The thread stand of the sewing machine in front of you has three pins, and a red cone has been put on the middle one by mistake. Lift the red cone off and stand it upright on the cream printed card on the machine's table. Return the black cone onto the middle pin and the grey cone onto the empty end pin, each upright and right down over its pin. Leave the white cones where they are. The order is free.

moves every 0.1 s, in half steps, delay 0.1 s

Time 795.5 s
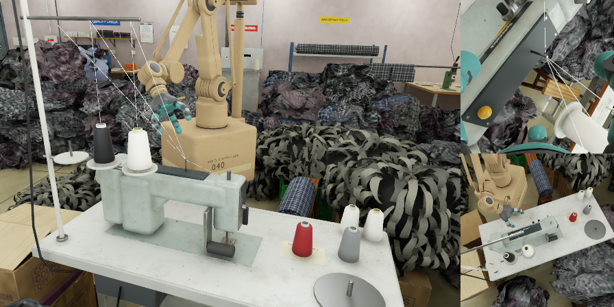C519 R456574535546577456495453412106t500437620i555532620m445532620e472464621

R614506486
R613506484
R612510482499500498500
R612514482
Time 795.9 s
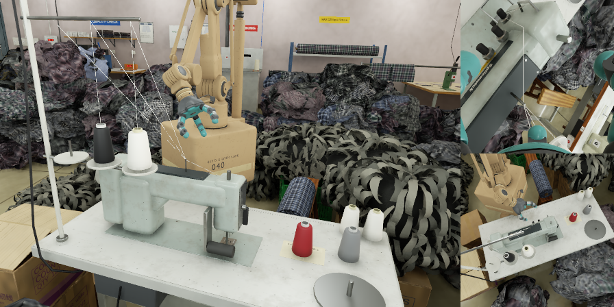C519 R479575532546577456494453412106t500437620i555532620m445532620e477464624

R611516480
R610520478500500500500
R610522477
R608526473499500498500
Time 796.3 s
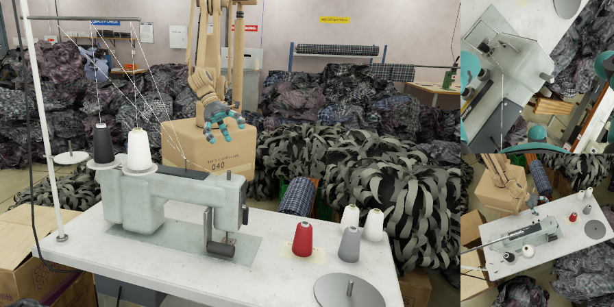C519 R502579529546577455494453412106t500437620i555532620m445532620e480464619

R608530473
R607536471
R605540470
R603542466500500500500
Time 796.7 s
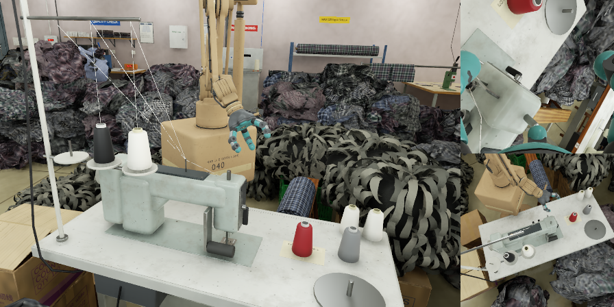C519 R524585523546577455493452412106t500437620i555532620m445532620e487467607

R600544465
R599548466
R598552464
R593556464
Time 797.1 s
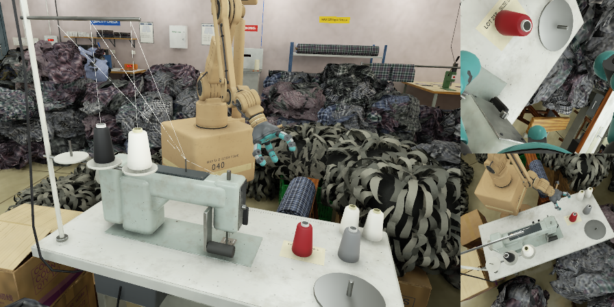C519 R545595517545577454493452412106t500437620i555532620m445532620e499475593

R590558461499502498500
R588560462
R588560462500500500500
R588560462
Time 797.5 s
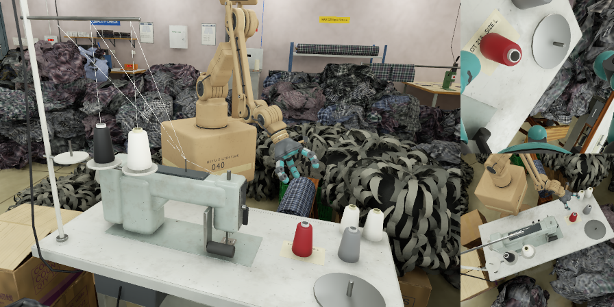C519 R564607509545576454492452413106t500437620i555532620m445532620e512487581

R586560463500500500500
R586562463
R586562463
R583558464
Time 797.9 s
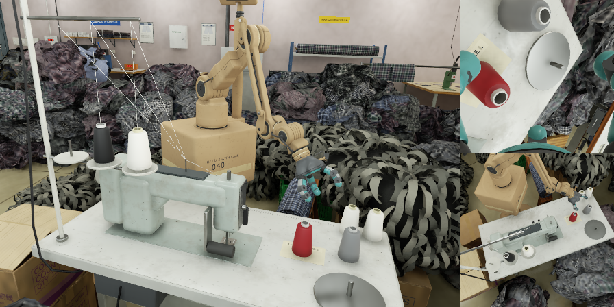C519 R582620501545576454492452413106t500437620i555532620m445532620e524501574

R576552465
R562544471
R546532480500502500500
R526516491
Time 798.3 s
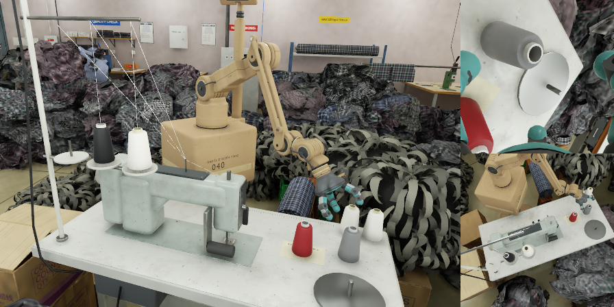C519 R598631494545576454492452413106t500437620i555532620m445532620e533516570

R509504496
hold
hold
R498500501
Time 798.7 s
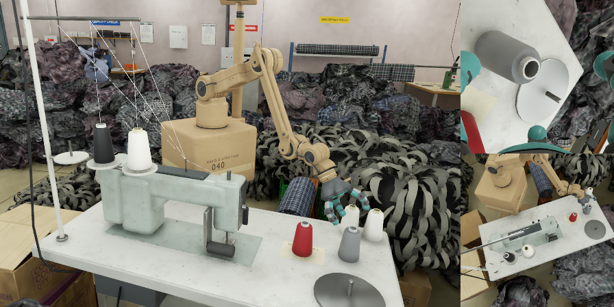C519 R601633492545576454491452413106t500437620i555532620m445532620e535519570

R502504499t500501500i498499500m501499500
R513526490t500505500i496497500m504498500
R526554480
R526578480t500505500i496497500m504497500
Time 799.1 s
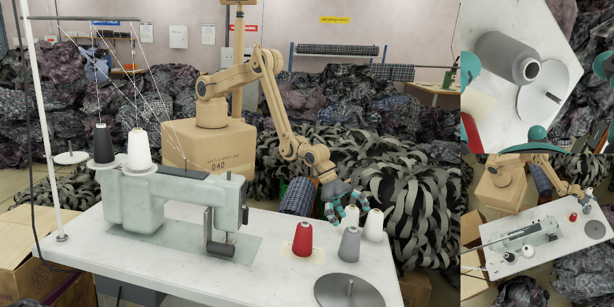C519 R602634492545576454491452413105t500437620i554531620m446531620e535521569

R518586486t500505500i496497500m504497500
R507574495t500505500i496497500m504497500
R500556500t500505500i496497500m504497500
R499530503t500505500i496497500m504497500
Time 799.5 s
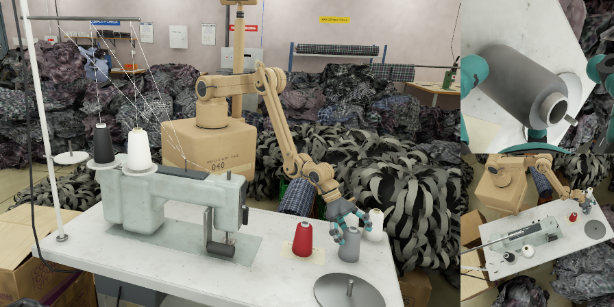C519 R606652488545576453491452413092t500444620i549528619m451528620e539538566

Rt500505500i496497500m504497500
R500500500t500505500i496497500m504497500
Rt500505500i496497500m504497500
Rt500505500i496498500m504498500
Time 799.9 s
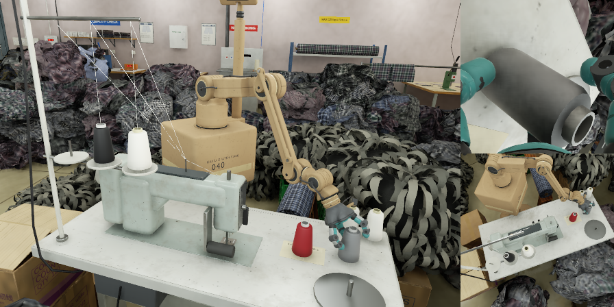C519 R606656489545576453491452413082t500450620i544526620m455526620e539541565

Rt500505500i496498500m504498500
Rt500505500i496498500m504497500
Rt500505500i496498500m504497500
Rt500505500i496497500m504497500
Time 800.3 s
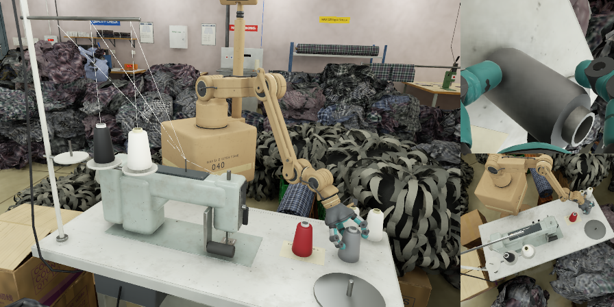C519 R606656489545576454491452413072t500455620i541523620m459523620e539542565

Rt500505500i500500499m504497500
Rt500501500i501500500m504497500
Rt500501500i498499500m501499500
Rt500504499i494497499m504498499
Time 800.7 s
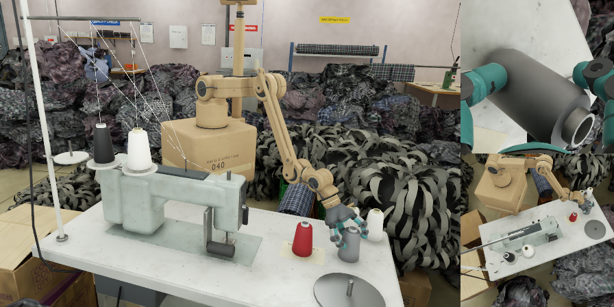C519 R606656489545576454491452413065t500459620i539522620m463521620e539542565

Rt500507498i491495498m507496498
Rt500508497i490494497m509495497
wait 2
Ri492496498m509495497
Rt500506498
R498496501
R498488501
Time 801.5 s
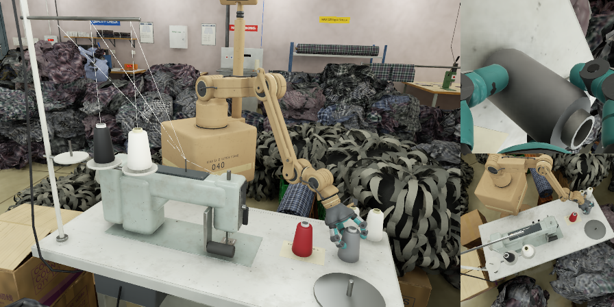C519 R606656489545577454491452413062t500461619i537521619m464521620e539541565

R500476500
R500462500
R501454502
R499452503
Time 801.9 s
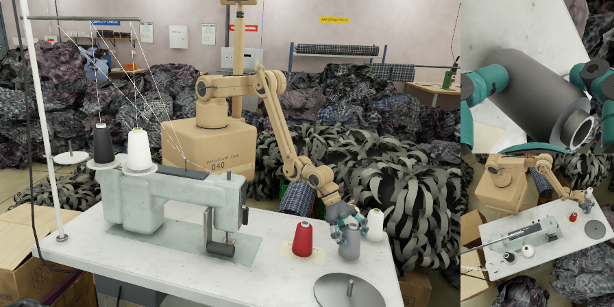C519 R606652488545576454491452413062t500461619i537521619m464521620e539538566

R498454501
R500470500
R500488500
hold
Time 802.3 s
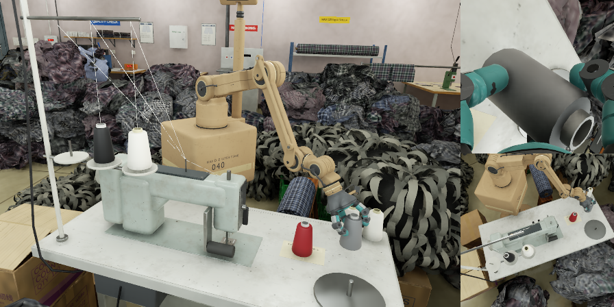C519 R606643489545577454491452413062t500461619i537521619m464521620e537530567

hold
R496470502
R494440502501498502500
R484414509
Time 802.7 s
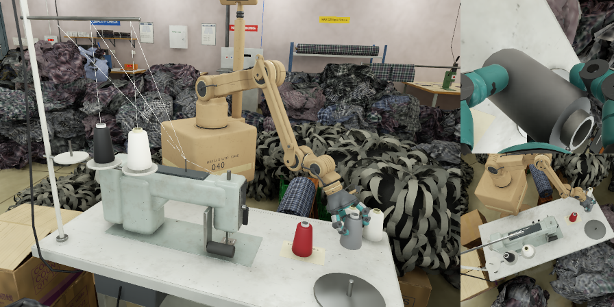C519 R606642489545576454491452413062t500461619i537521619m464521620e537529567

R470404517503500501500
R452404525503502501500
R435414532501502502500
R421428539501502502500
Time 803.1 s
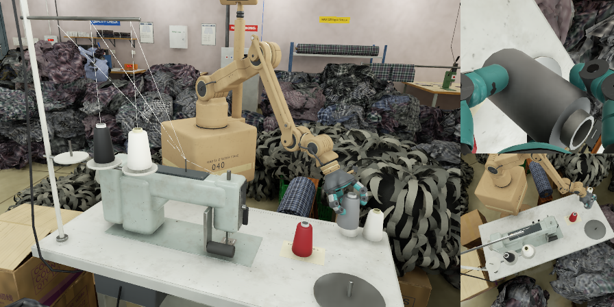C519 R601623492544578455492454412062t500461619i537521619m464521620e532511572

R412440544500502500500
R408448549500504500500
R408450549
R406452549
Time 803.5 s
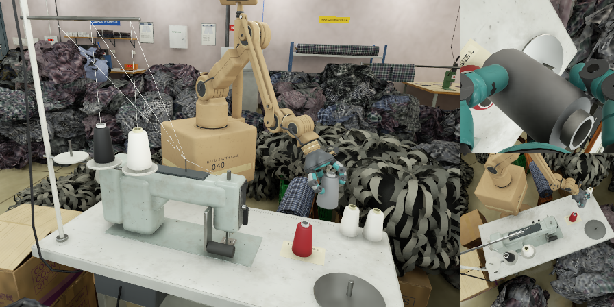C519 R586611499543578455491454412062t500461619i537521619m464521620e521494579

R405452548500502500500
R405452548500504500500
R405452548
R405454548500504500500
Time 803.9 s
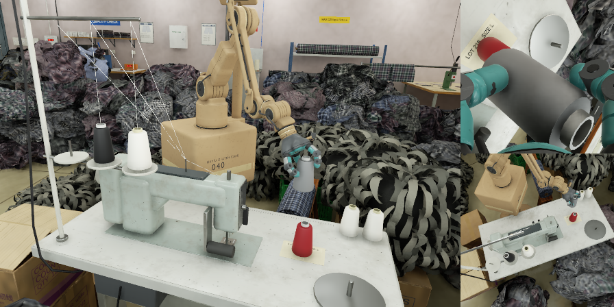C519 R564600510542578454489454412062t500461619i537521619m464521620e510481587

R403456544
R401456543501504502500
R399458539501506502500
R398460537500506500500
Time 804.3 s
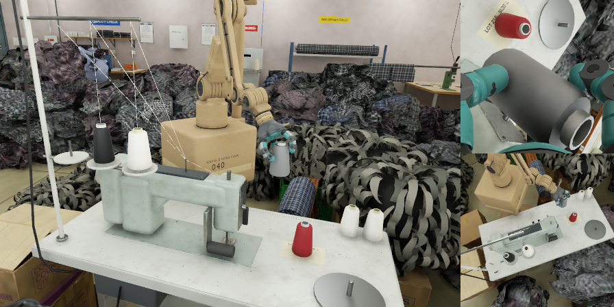C519 R544591520541578453487454412062t500461619i537521619m464521620e497472599

R397464534500508500500
R396466532498508501500
R393468529498508501500
R392470527500510500500
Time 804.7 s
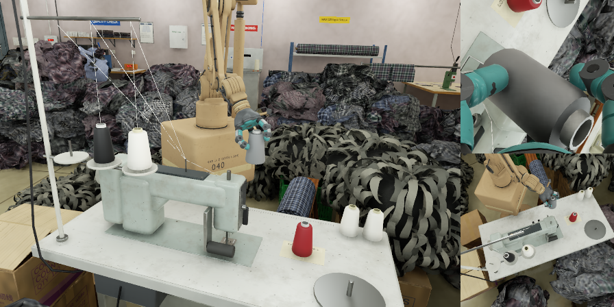C519 R523583527539578451483454413062t500461619i537521619m464521620e486465614

R390472523500512500500
R388476518501512502500i493497498m509494496
R387478516499512503500
R387482512499512503500
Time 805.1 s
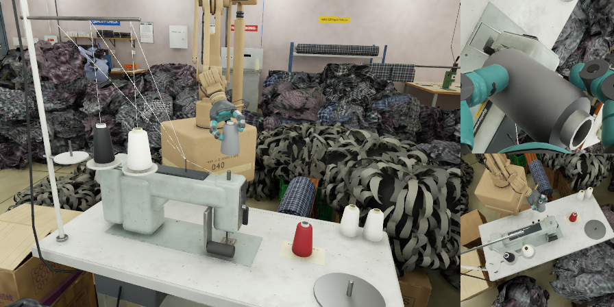C519 R503578532536578449478454414062t500461619i537521619m464521620e481463628

R387484510500514500500i492497498
R385486506500516500500i493497498
R384488504501516502500i493497498
R383490502501516502500i493497498
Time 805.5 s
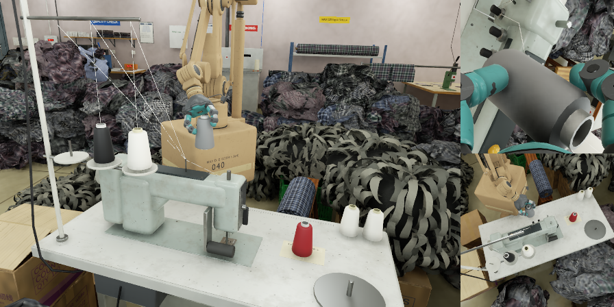C519 R477574535531578445469454417062t500461619i537521619m464521619e481463634

R383490501501516502500i492497498
R382488499501518502500i493497498
R382486494501518502500i493497498
R383486492501520502500i493497498m509494496
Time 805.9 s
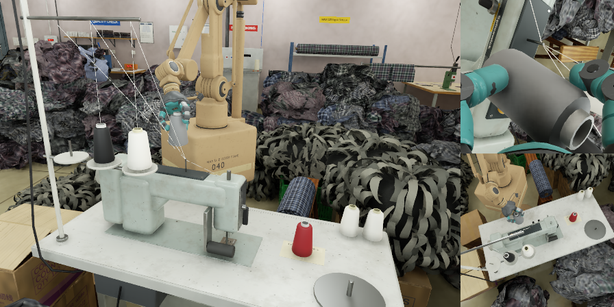C519 R456572535526578443462454420062t500461619i537521619m464521619e479463632

R383486487501522502500i493497498m509494496
R385482482500526500500i493497498m509494496
R385480476498528501500i493497498m509494497
R387478470499530503500i493497498m509494497
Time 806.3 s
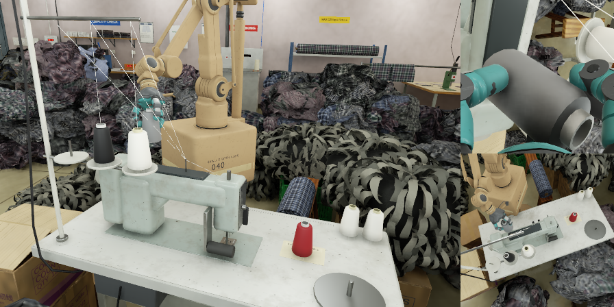C519 R430569533516578440449454427062t500461619i537521619m464521619e474463627

R389476465501532502500i493497498m509494497
R395472458501534502500i493498499m509493497
R396472451501536502500i493498499m509493497
R398470446500538500500i493498499m509493497
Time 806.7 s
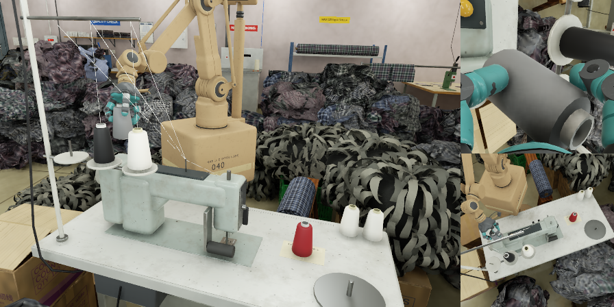C519 R408564527503578438435454439062t500461619i537521619m463521619e468465621

R399468443498540501500i492497498m509493497
R407470442498540501500i492497498m509493497
R417474440499538503500i492497498m509493497
R435480435501534502500i492498498m509493497
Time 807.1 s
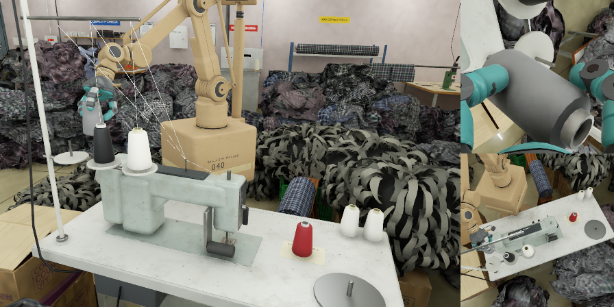C519 R388558516486578439421454459062t500461619i537521619m463521619e461467615

R453488431501530502500i493498498m509493496
R476498434498526501500i493498498m509493496
R492504440498520501500i493498498m509493496
R501502462i493498498m509494497
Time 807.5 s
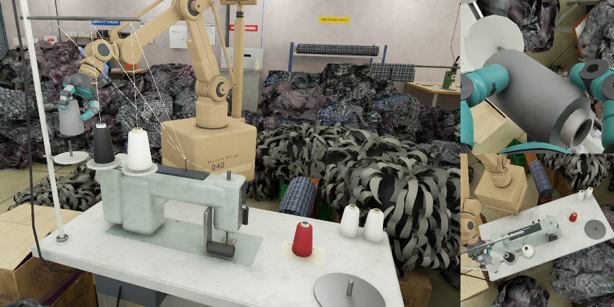C519 R377556503474579444414454476062t500461619i537521619m464521619e456471606

R502500484i493498498m509494497
Ri493498498m509494497
Ri493498498m509493496
R500502500i493498499m509493497
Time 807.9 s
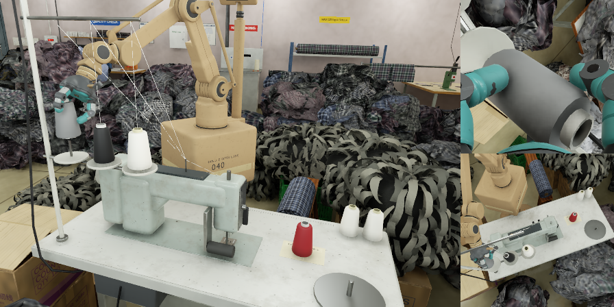C519 R377557498471578445413454480062t500461619i537521619m464521619e455472603

R500514500i493498499m509493497
R501528502i493498499m509493497
R501540502i492498498m509493496
R502546499i492498498m509493496
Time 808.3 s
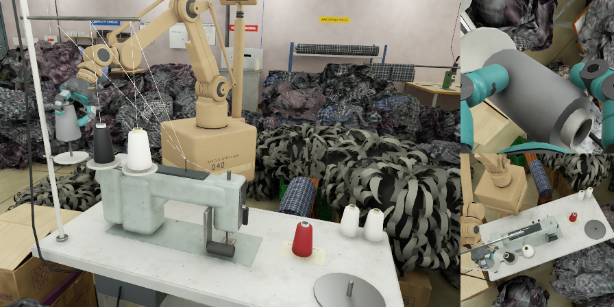C519 R377560498471578445413454480062t500461619i537521619m464521619e455473602

R502548499500502500500i492498498m509493496
R503544501i493498498m509494497
R501536502i493498498m508494497
R501526502i493498498m509494497
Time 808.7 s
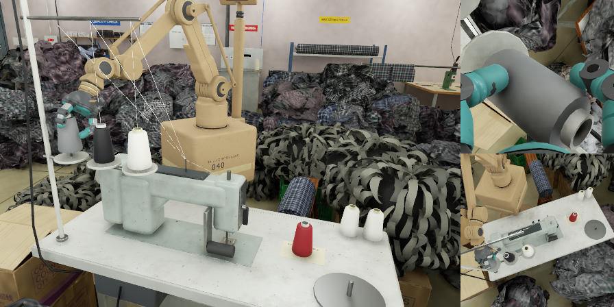C519 R378570498470578445413454481062t500461619i537521619m464521619e452476599

R501514502i493498499m509493497
Ri493498499m509493497
Ri493498499m508494497
Rt500505499i493498498m508494497
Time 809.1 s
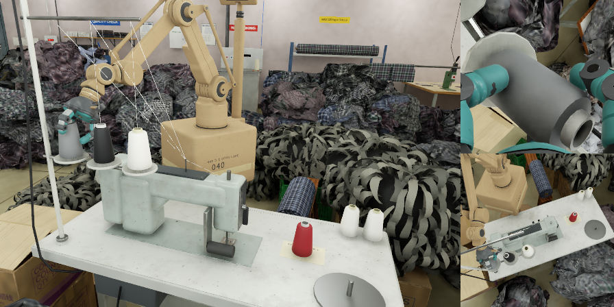C519 R378573498470578445413454481062t500461619i537521619m463521619e451477597

Rt500504499i494499499m506495498
R500500500t500501500i498499500m502498500
R500498500t500499500i501500500m499500500
hold
R500498500t500499500i501501500
R501484502t500499500m499500500
R503470507t500497500i503502500m498501500
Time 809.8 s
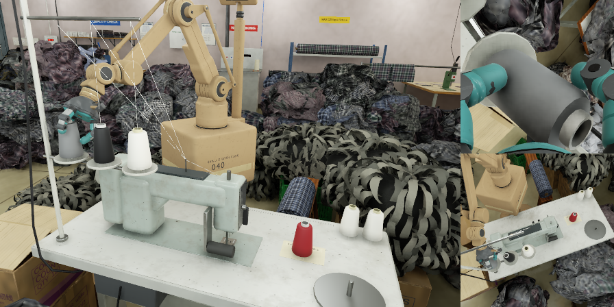C519 R378573498470578445413454481065t500459619i538522620m462522619e451477597

R505458515t500492500i506504500m494504500
R505454526t500489500i509505500m491505500
R503456542t500487500i513507499m490506500
R502464560t500487500i511506500m489506500
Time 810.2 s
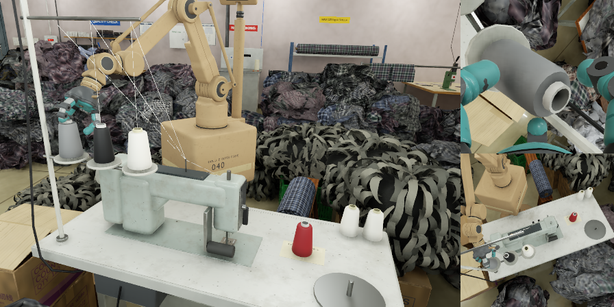C519 R379564502471578445413454481080t500451620i544525620m456525619e454473602

R505470583t500488500i510506500m489506500
R508476599i506503500m493504500
R511482606t500495500
R513488601
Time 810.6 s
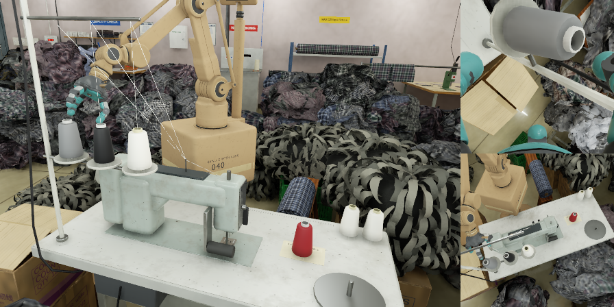C519 R380558520470578445413454481104t500438620i554531620m446531620e461468614

R514494583
R514498564
R508500534
R503500512
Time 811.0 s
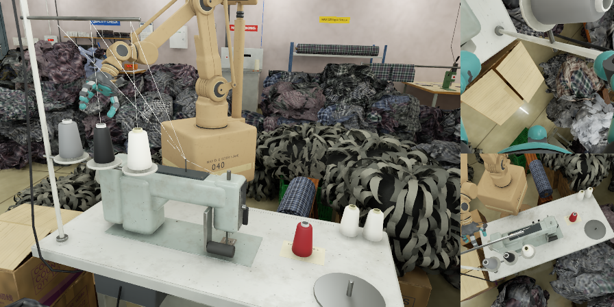C519 R383557536470578445413454481106t500437620i555532620m445531620e469464624

hold
hold
hold
hold
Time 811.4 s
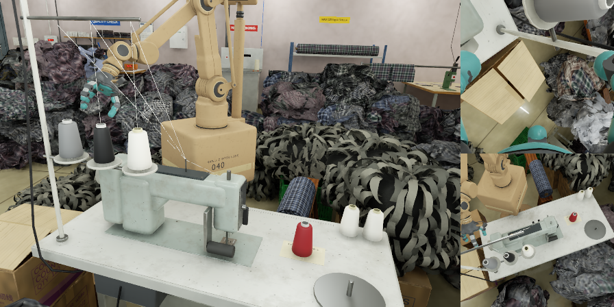C519 R383557536470578445413454481106t500437620i555532619m445531620e469464625

hold
hold
hold
hold
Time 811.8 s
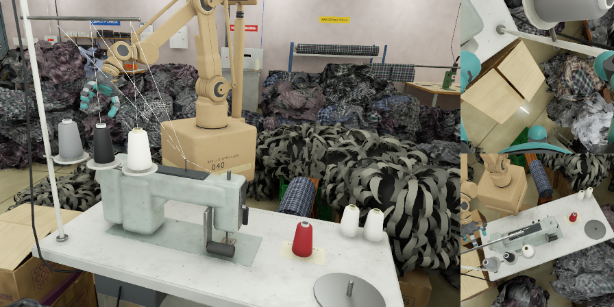C519 R383557536470578445413454481106t500437620i555532619m445531620e469464625

hold
hold
hold
hold
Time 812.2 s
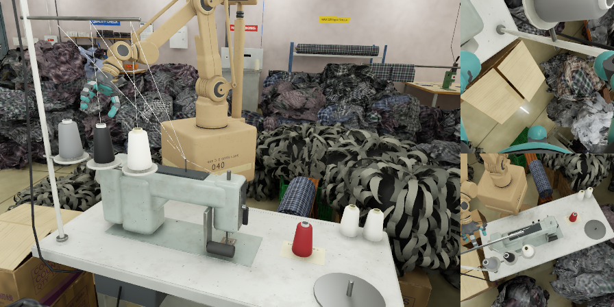C519 R383557536470578445413454481106t500437620i555532619m445531620e469464625

done
